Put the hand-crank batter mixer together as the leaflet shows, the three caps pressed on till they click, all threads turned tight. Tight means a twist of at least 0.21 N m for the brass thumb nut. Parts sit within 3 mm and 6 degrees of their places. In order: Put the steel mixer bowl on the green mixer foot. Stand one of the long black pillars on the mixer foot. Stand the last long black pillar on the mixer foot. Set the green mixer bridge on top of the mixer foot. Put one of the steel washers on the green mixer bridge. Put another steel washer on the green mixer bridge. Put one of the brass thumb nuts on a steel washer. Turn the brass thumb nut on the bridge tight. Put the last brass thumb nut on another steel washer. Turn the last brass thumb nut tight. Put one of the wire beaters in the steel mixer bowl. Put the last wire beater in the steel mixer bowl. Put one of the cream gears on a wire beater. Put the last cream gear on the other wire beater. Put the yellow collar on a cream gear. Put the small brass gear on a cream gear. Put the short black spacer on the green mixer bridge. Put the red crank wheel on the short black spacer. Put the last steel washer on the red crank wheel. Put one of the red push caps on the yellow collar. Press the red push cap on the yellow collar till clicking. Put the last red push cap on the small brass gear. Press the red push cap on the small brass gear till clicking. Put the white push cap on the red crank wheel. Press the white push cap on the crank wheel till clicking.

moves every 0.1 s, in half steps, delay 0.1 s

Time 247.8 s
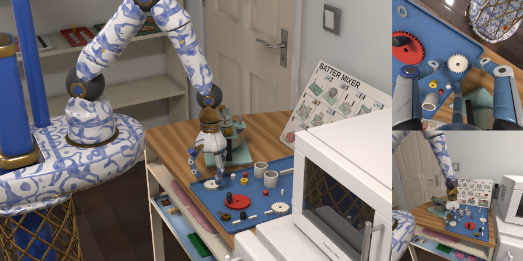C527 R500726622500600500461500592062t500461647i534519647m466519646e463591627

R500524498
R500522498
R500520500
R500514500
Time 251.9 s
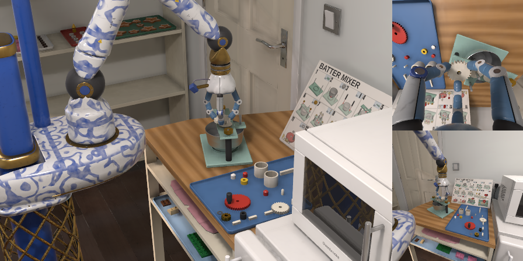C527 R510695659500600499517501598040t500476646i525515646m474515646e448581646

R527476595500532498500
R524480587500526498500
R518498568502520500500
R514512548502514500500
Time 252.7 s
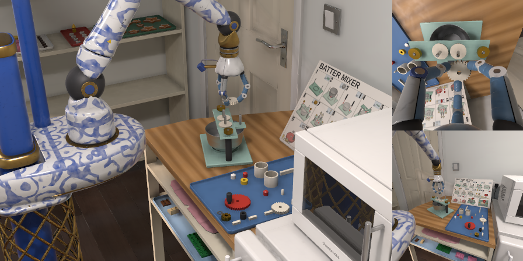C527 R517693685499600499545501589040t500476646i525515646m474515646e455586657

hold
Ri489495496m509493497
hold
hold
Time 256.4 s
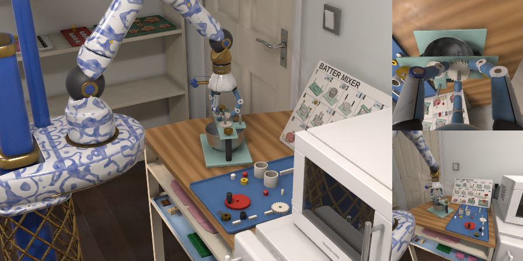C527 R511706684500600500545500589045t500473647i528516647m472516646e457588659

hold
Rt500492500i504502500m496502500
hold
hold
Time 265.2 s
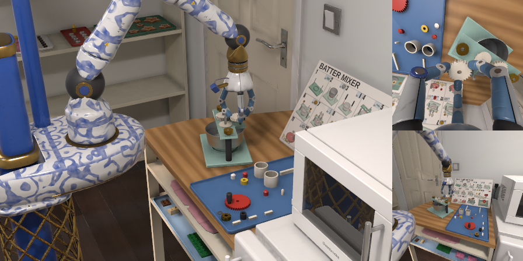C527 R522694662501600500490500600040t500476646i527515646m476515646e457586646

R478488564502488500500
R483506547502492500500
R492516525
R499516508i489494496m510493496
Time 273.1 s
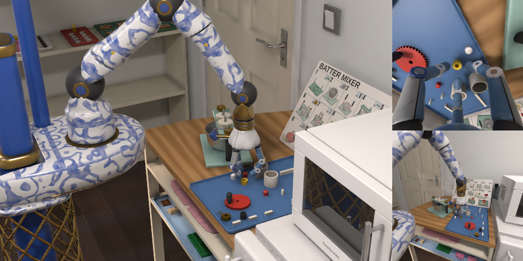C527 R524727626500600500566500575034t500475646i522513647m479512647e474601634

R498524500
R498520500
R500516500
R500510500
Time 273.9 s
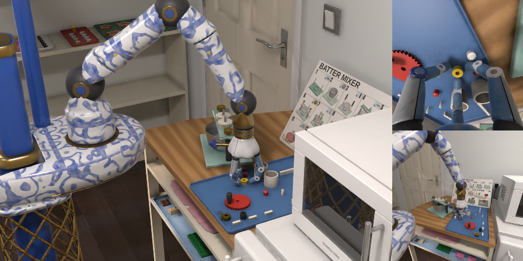C527 R524733625500600500566500575032t500476646i521512647m480512647e477604634

Rt500504500i496498500m505497500
Rt500504500i496498500m505497500
Rt500504500i496498500
Rt500504500i496498500m505497500
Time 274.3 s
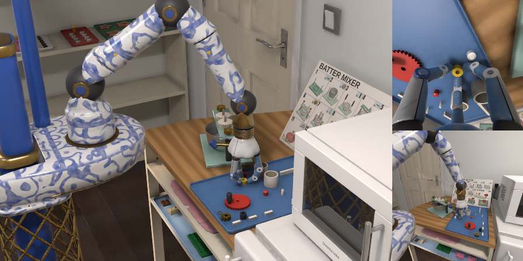C527 R524733625500600500566500575020t500481646i516509647m485509647e477604634

Rt500500501i499500500m501499500
Rt500503498i494497497m506497497
Rt500508496i489494494m511494494
Rt500511494i486492492m514492491
Rm513493493
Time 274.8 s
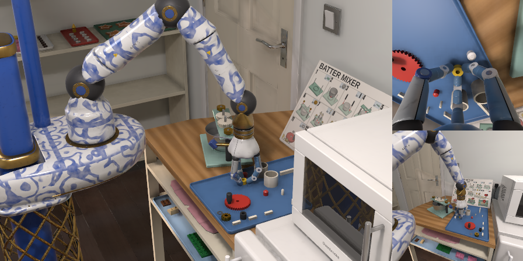C527 R524733625500600500566500575017t500483646i515509646m487507646e477604634

Rt500509496
hold
hold
R500488500m513494493
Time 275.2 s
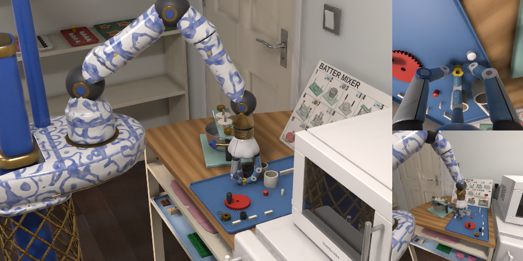C527 R524733625500600500566500575015t500484646i515509646m487507646e477604634

R500472500
R500450500
R500436502
R499418510500498500500
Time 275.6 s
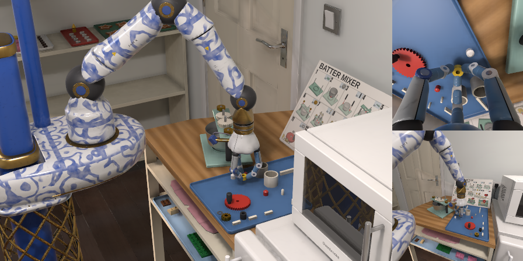C527 R524727625500600500566500575016t500484646i515509646m487507646e475601634

R496408524500496500500
R491410551500492500500
R489422577500490502500
R485438593500488502500
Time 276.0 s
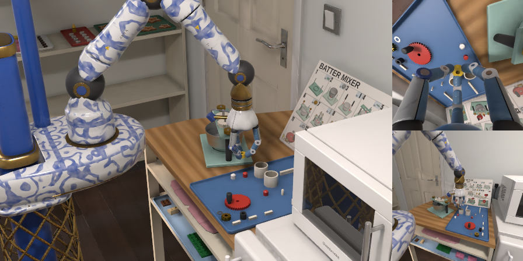C527 R523710631501600500564499577015t500484646i515509646m487507646e464591638

R484450601500486502500
R482460607500486500500
R481466611500486500500
R481468611502488500500
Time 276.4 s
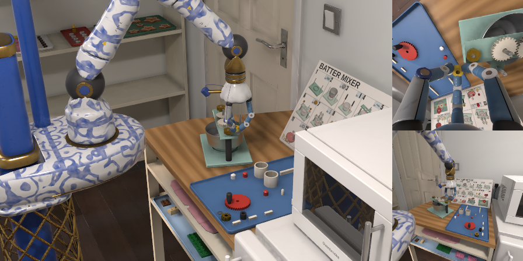C527 R519698651500600499556500583015t500484646i515509646m487507646e456585645

R484470607502488502500i488491493m513495493
R484474601502488502500
R485482591500490500500
R487496573e497504532
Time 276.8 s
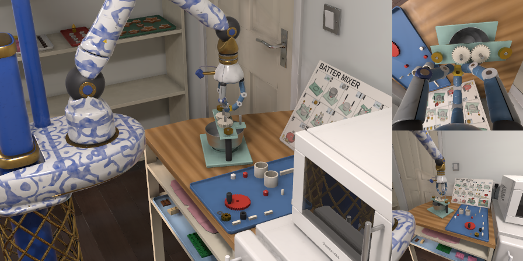C527 R515692673500600500549500587015t500484646i515508646m488507646e452584652

R491512551502496500500e503508528
R495520528e508508517
R499518508e510506505
R500510500
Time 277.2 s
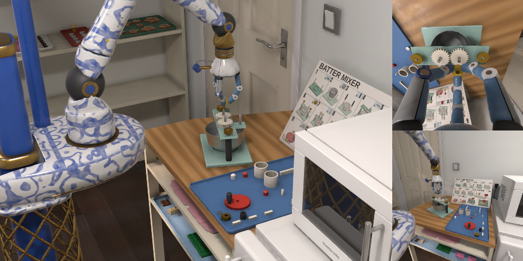C527 R513694685500600500546500589015t500483646i515508646m488507646e452585658

hold
hold
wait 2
R496504500
R494510501
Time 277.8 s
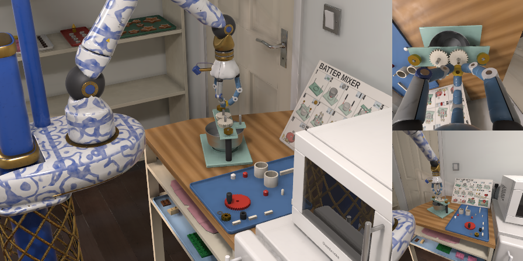C527 R513695685500600500546500589015t500483646i515508646m488507646e453585658

R492512501
R494510501
R496508500i487493493m512495494
R498506500
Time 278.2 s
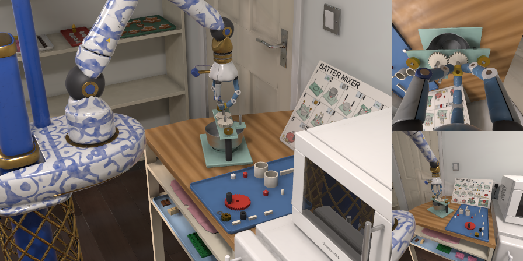C527 R512697685500600500546500589015t500483646i515508646m488507646e453585658

R500504500
R500504500
R500504500
R500506500
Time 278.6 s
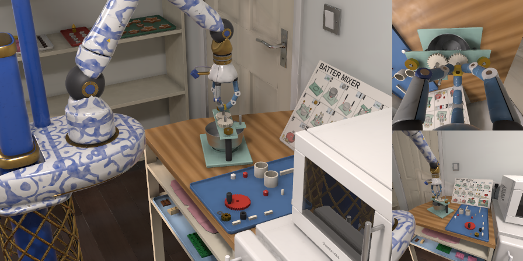C527 R512698685500600500546500589015t500484646i515508646m488507646e453586658

R500506500
R500506500
hold
hold
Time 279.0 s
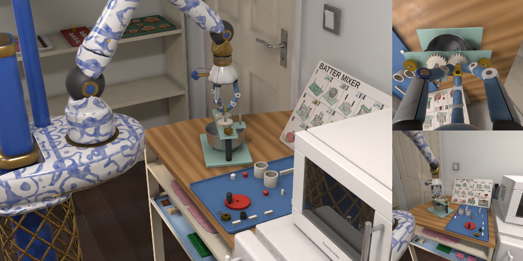C527 R512700685500600500546500589015t500484646i515508646m488507646e454586659

hold
R500506500
R500510500
R500516500
R500516500
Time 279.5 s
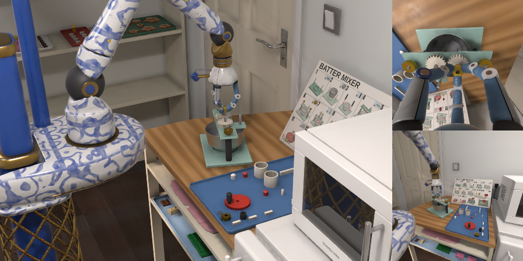C527 R512701685500600500546500589015t500484646i515508646m488507646e455586659

R498514498
R498508498
R500504500
hold
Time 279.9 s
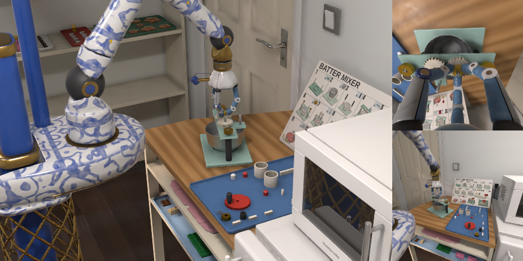C527 R512704685500600500546500589015t500484646i515508646m488507646e456587659

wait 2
Rt500505498i493496497m506498497
Rt500499500i500499500m501500500
Ri501500500m499500500
Rt500498500i502501500m499501500
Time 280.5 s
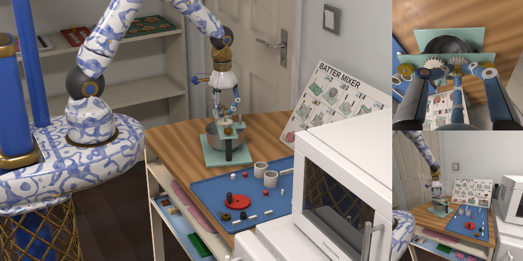C527 R512704685500600500546500589017t500483646i515508646m487507646e456588659

Rt500498500i502501500m498501500
Rt500498500i502502500m498502500
Rt500496500i504502500m496503500
Rt500496500i504503500
Rt500496500i504502500m496502500
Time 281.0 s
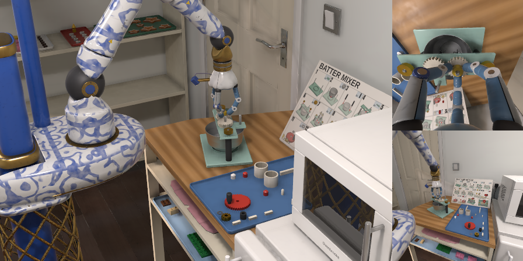C527 R512704685500600500546500589024t500479646i518510646m484509646e456588660

Rt500499500
Rt500501500i502501501m498501500
Rt500502500
hold
Rm501499500
Rm502499500
R500492500
R500480500i501500501
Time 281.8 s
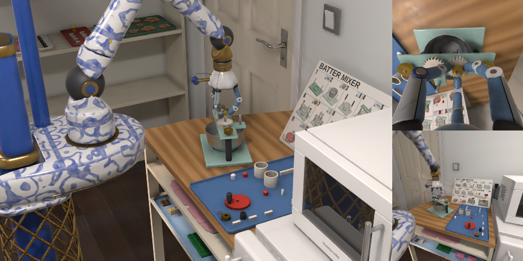C527 R512704685500600500546500589028t500478646i520511646m482510646e456588659

R501462494i499500500m498501500
R500448484500498500500t500499500i499500500
R498452460500496500500t500495501i502502500m495503501
R495472425498494502500m495503501
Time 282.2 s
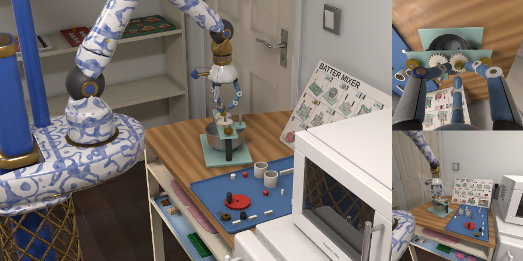C527 R512697684500600500545499589028t500478646i521512646m482510646e452585657

R495498401498492502500
R496516393500490500500
R496526393500490500500
R496530395500490502500
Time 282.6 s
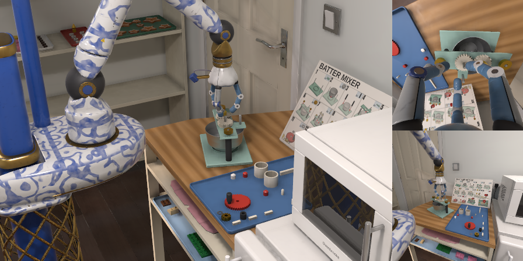C527 R511695666500600500540500592037t500474647i523513646m477513647e449582649

R496534395498488502500
R496534395498488500500
R494532395498488500500
R494532395500488500500
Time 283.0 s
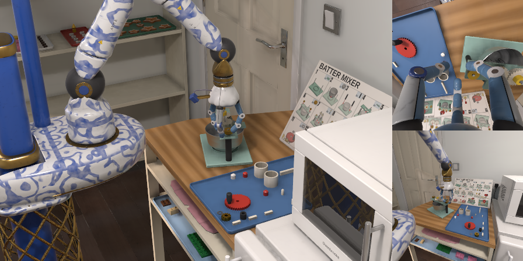C527 R511702644500600500532500595037t500474647i523513646m477513647e452583642

R496532395500486500500
R496534395498486500500
R496532395498488500500
R494532397498490500500
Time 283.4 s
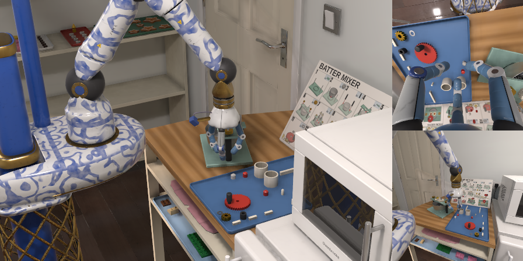C527 R510709622500600501523500597037t500474647i523513646m477513647e457586632

R494534395498490500500
R496534395498490500500
R496532399500490500500
R495528407500492500500
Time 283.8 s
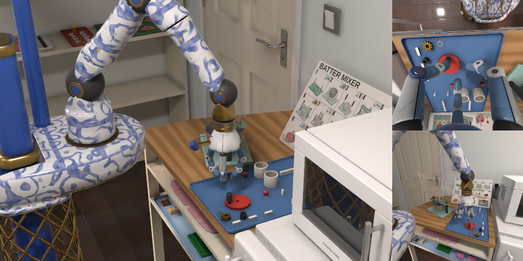C527 R509716600500600500515500599037t500474647i523513646m477513647e461591619

R495526421498494500500
R498526440498496498500
R498524462
R500520482
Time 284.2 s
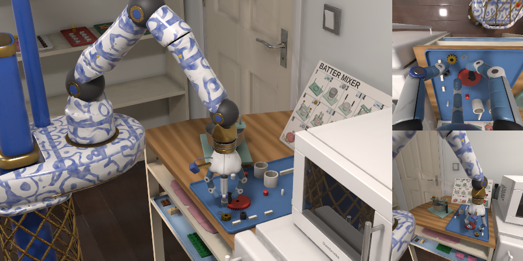C527 R509722583500600500511500599037t500474647i523513646m477513647e463597609

R501514494
hold
R500500500500498500500
hold
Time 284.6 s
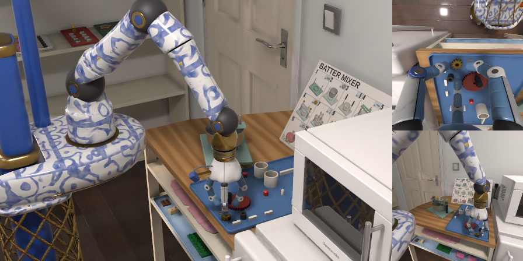C527 R509725580500600500511500599037t500474647i523513646m477513647e464599606

hold
hold
R500508500
R500516500
R502524498
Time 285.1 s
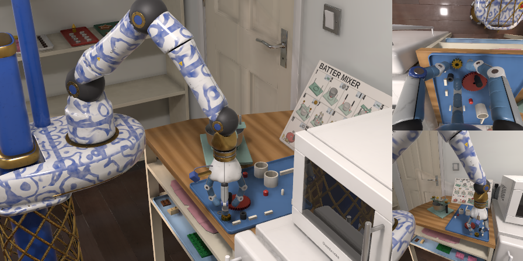C527 R509725581500600500510500600037t500474647i523513646m477513647e464600606

R502526498
R502524500
R500518500
R500514500
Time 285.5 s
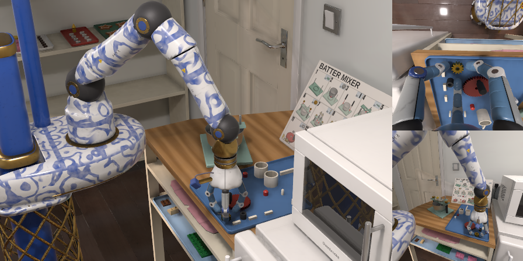C527 R509730580500600500510500600037t500474647i523513646m477513647e467603605

R500510500
hold
hold
Rt500503500i498499500m502499500
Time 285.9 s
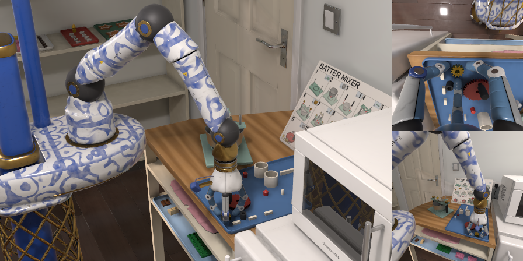C527 R509733580500600500510500600037t500474647i523513646m477513647e468604604

Rt500505500i496498500m504498500
Rt500505500m504498500
Rt500505500i496498500m504498500
Rt500505500i496498500m504497500
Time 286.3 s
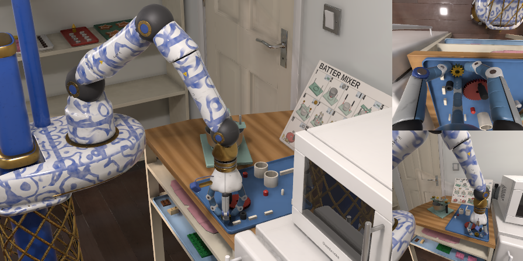C527 R509733580500600500510500600029t500478647i520512647m480512647e467604604

Rt500505500i496497500m504497500
Rt500505500i496497500m505497500
Rt500505500i496497500m505498500
Rt500501500i499500500m502499500
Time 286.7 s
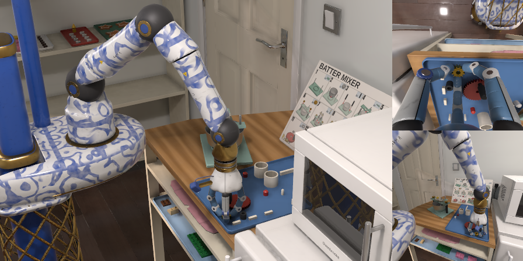C527 R509733580500600500510500600019t500484647i516509647m484509647e467604604

Rt500504498i494497497m505497497
Rt500508495i489494494m511494494
Rt500512494i486491492m514492492
hold
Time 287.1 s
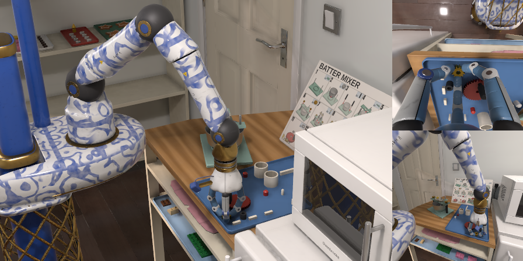C527 R509733580500600500510500600017t500485646i515509646m486508647e467604604

Rt500510495
Ri486493493
hold
hold
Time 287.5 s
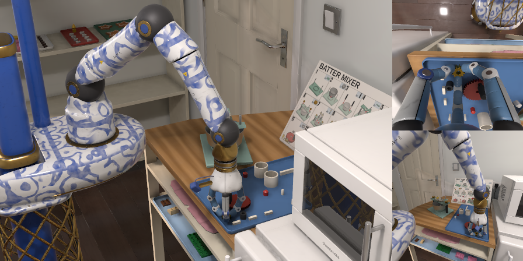C527 R509733580500600500510500600016t500486646i515509646m486508646e467604604

R500486500
R500472500
R500452504e486470523
R501440514e479462532
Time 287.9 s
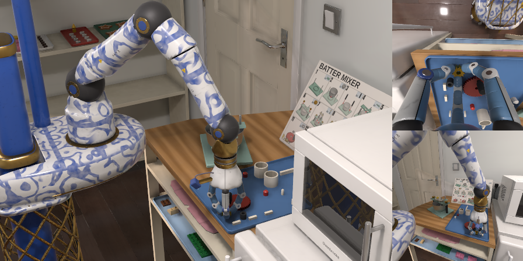C527 R509729580500600500510500600016t500486646i515509646m486508646e466602605

R504432541500498500500e474456542
R504434567
R506442589500496502500
R509454599500496502500
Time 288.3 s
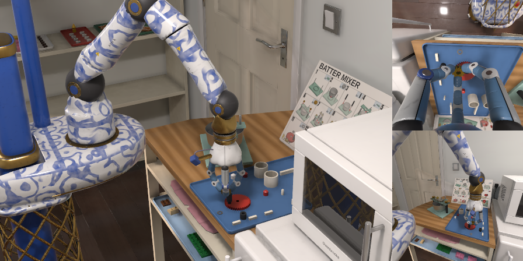C527 R510715590501600500509500600016t500486646i515509646m486508646e461593613

R508464605500494500500
R508470609502494500500
R507472611502494500500m512491493
R509472611
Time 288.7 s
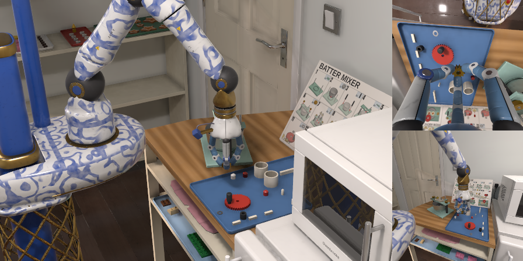C527 R511708613501600500505500600016t500486646i515509646m486508646e457587626

R510472609502494500500
R508472609502494502500
R508472609500494500500
R508472609500494500500
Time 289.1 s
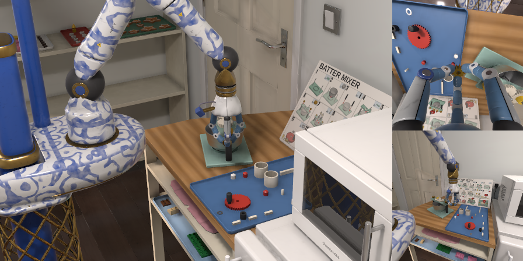C527 R512702636500600500501500600016t500485646i515509646m486508646e454584635

R510472609502494500500
R510474609502496500500
R508476601502496500500
R505478591
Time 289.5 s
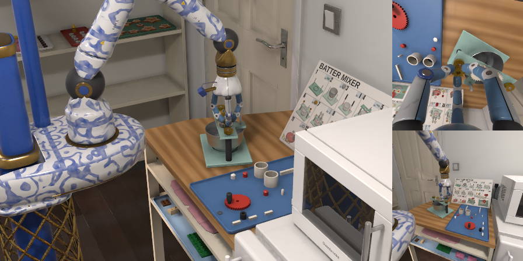C527 R514696658500600499497501600016t500485646i515509646m486508646e452583644

R505482575
R504488559500498500500
R503498536
R502506518
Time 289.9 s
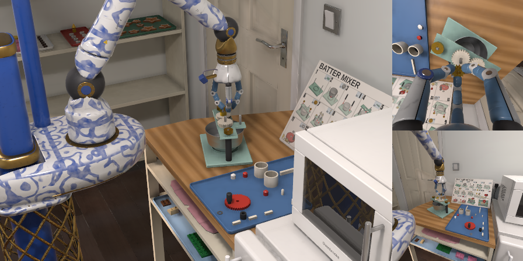C527 R515693673500600499495501600016t500485646i515509646m486508646e453583649

R502508504
R500504500
hold
hold
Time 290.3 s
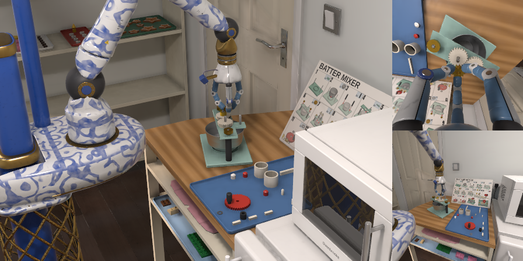C527 R515694674500600500495500600016t500485646i515509646m486508646e454584650

hold
R498502498500494500500
R494504497500488500500
R494506495500484500500
R494506495500482500500
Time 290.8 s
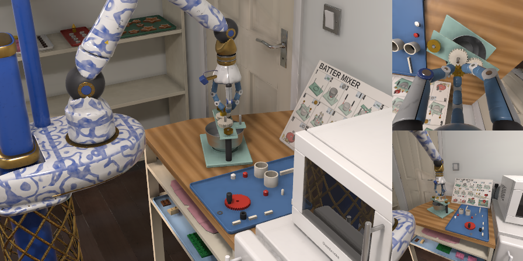C527 R514695674500600500491500600016t500485646i515509646m486508646e454584650

R494506495500482500500
R494506495500482500500
R494506495500486500500t500509496i487491493m513492493
R496506496500490500500
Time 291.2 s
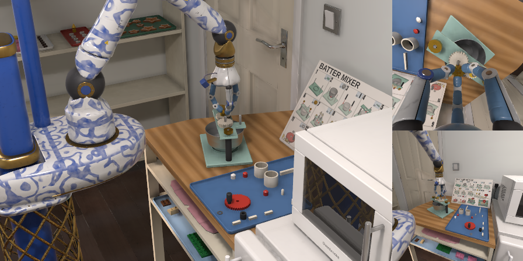C527 R513696673500600500479500598016t500485646i515509646m486508646e454584649

R498504498500494500500
R498504500
R498504500
R500504500
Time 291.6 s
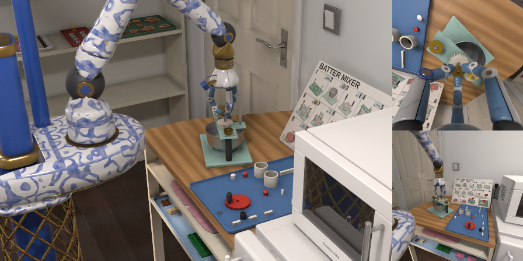C527 R513697672500600500474500596016t500485646i515508646m486508646e454584648

R500506500
R500506500
R500506500t500510495i486493492
R500506500
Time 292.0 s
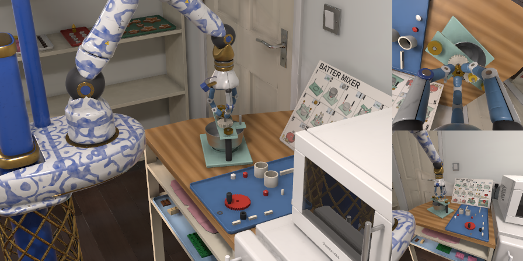C527 R512699672500600500474500596016t500485646i515508646m486508646e454584649

hold
hold
hold
R500504500
